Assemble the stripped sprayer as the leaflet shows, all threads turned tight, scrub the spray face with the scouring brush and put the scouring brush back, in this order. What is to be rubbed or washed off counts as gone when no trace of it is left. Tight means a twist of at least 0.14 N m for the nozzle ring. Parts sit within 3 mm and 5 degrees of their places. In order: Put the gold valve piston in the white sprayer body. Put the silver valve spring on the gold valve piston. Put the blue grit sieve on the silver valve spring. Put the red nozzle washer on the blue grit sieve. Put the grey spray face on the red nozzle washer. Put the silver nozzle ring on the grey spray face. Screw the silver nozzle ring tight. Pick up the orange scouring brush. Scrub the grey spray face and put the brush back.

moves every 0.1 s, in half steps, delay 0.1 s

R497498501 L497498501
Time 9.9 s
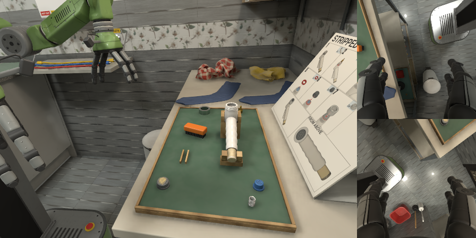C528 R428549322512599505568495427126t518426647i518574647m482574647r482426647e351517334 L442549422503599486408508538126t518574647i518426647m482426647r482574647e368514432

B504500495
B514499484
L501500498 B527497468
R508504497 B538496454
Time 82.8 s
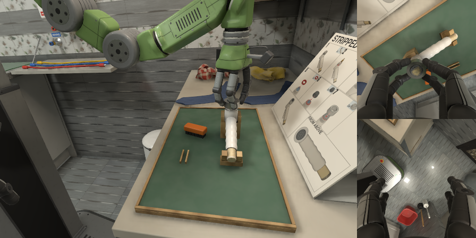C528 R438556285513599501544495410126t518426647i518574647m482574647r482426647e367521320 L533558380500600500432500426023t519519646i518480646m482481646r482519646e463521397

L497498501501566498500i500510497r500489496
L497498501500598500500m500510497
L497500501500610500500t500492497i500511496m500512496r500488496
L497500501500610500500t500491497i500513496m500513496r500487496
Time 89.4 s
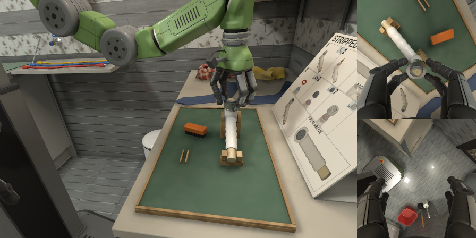C528 R438556285513599501544495410126t518426647i518574647m482574647r482426647e367521320 L533558380500600500434500575037t518526646i518474646m482474646r482526646e462519398

L497498501500392500500
L497498501500390500500
L497498501500390500500
L498498499501390498500
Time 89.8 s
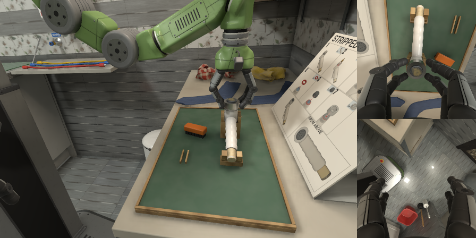C528 R438556285513599501544495410126t518426647i518574647m482574647r482426647e367521320 L533558380500600500400500505037t518526646i518474646m482474646r482526646e462520398

L498498499501390498500
L497498501500392500500
L497498501500418500500
L497498501500460500500
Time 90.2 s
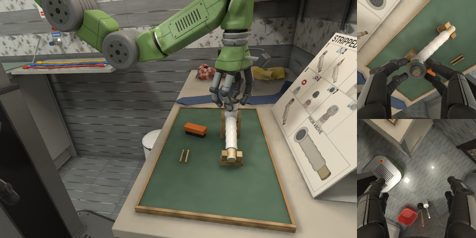C528 R438556285513599501544495410126t518426647i518574647m482574647r482426647e367521320 L533558380500600500425500434037t518526646i518474646m482474646r482526646e463521397

hold
hold
Lt500495500i500504500m500504500r500496500
hold
Lt500495500i500504500r500496500
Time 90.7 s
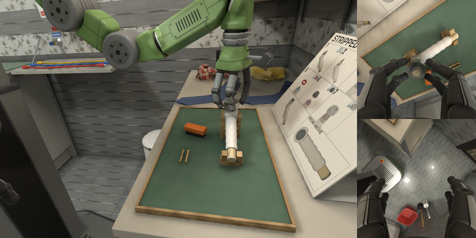C528 R438556286513599501544495410126t518426647i518574647m482574647r482426647e367521320 L533558380500600500432500427035t518525646i518475646m482475646r482526646e463521397

Lt500495500i500504500m500504500r500496500
Li500504500m500504500r500496500
Lt500501500r500496500
Lt500497499i500504499m500504499r500496499
Lt500493497i500509497m500508497r500492497
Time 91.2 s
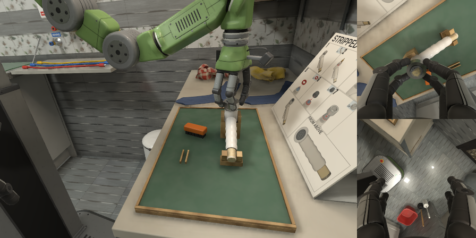C528 R438556285513599501544495410126t518426647i518574647m482574647r482426647e367521320 L533558380500600500432500427025t518521647i518480646m482480646r482520647e463521397

Lt500492497i500509497m500509497r500491497
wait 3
L497498501500506500500
L497498501500544500500
L497498501500582500500
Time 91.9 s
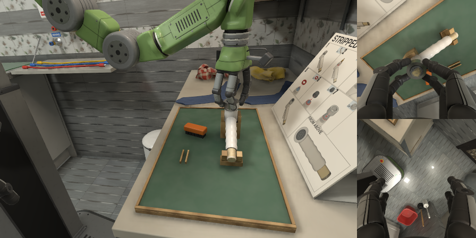C528 R438556285513599501544495410126t518426647i518574647m482574647r482426647e367521320 L533558380500600500428500430023t518519646i518481646m482481646r482519646e463521397

L497500501500602500500i500509497r500491497
L497500501498606499500t500492498i500511497m500510497r500490497
L497500501498608499500t500491497i500512496m500511496r500488496
L497500501500608500500i500513495m500512496
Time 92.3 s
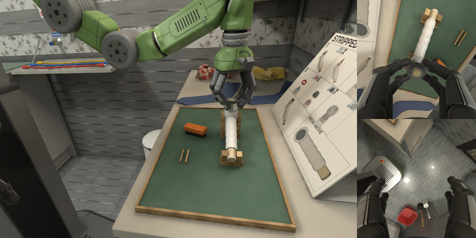C528 R438556285513599501544495410126t518426647i518574647m482574647r482426647e367521320 L533559380500600500400500496022t519519646i518481646m482481646r482519646e462521397

L497500501500606500500
L497498501500606500500r500488496
L497498501500608500500
L497498501500608500500
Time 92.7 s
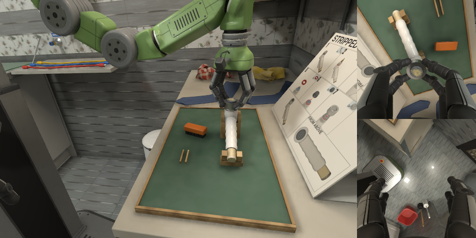C528 R438556285513599501544495410126t518426647i518574647m482574647r482426647e367521320 L533559380500600500426500568021t519518646i518481646m482481645r482519646e462520398

L497498501500608500500
L497498501500608500500
L497498501501606498500
L497498501500606500500
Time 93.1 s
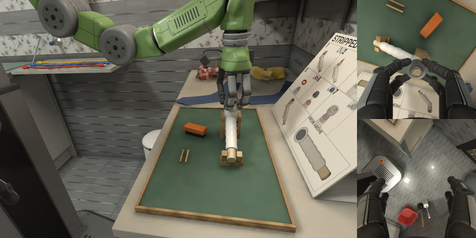C528 R438556285513599501544495410126t518426647i518574647m482574647r482426647e367521320 L533559380500600500496500600021t519518646i518481646m482481645r482519646e461518398

L497498501500608500500
L497500501500606500500
L497498501500606500500
L497498501500608500500
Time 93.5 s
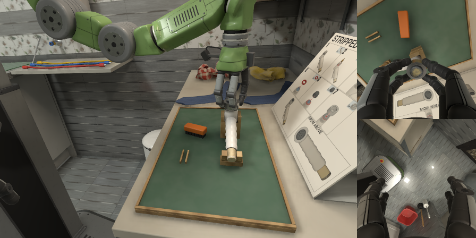C528 R438556285513599501544495410126t518426647i518574647m482574647r482426647e367521320 L533559380500600500567500574021t519518646i518481646m482481645r482519646e461516398

L497498501500608500500
L497498501500606500500
L497498501500608500500
L497498501500608500500
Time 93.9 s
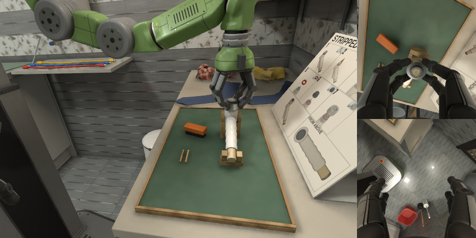C528 R438556285513599501544495410126t518426647i518574647m482574647r482426647e367521320 L533559380499600500600501506021t519518646i518481646m482481645r482519646e460514398

L497498501500608500500
L497498501501608498500
L497498501500606500500
L497498501500606500500
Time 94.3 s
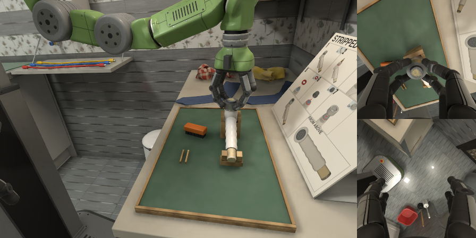C528 R438556285513599501544495410126t518426647i518574647m482574647r482426647e367521320 L533559380500600501575501433021t519518646i518481646m482481645r482519646e460511398

L497498501500606500500
L497498501500608500500
L499498502500608500500
L497498501500606500500
